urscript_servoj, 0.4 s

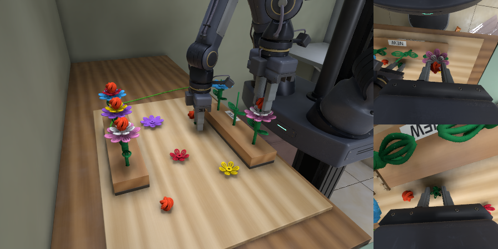R joints -38 48 -25 113 -2 29 34, 397 -79 31, 0 0 -100, 21 98 0, 29. L joints -31 13 0 125 -22 54 45, 310 99 179, 0 0 -100, 1 100 0, 26. Torso joints 510. Base. Camera 681 511 432, -32 -79 -53, -93 37 2
servoj([-0.6701, 0.8304, -0.4324, 1.9795, -0.0315, 0.5061, 0.5933]) # right
rq_move(189) # right
servoj([-0.5362, 0.2305, -0.0042, 2.1756, -0.3761, 0.9487, 0.7781]) # left
rq_move(194) # left
set_torso([0.510])
set_base([0.000, 0.000, 0.0000])

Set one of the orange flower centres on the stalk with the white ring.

rq_move(190) # right
servoj([-0.5342, 0.2308, -0.0051, 2.1759, -0.3759, 0.9485, 0.7754]) # left
rq_move(162) # left
set_base([0.000, 0.000, -0.0001])
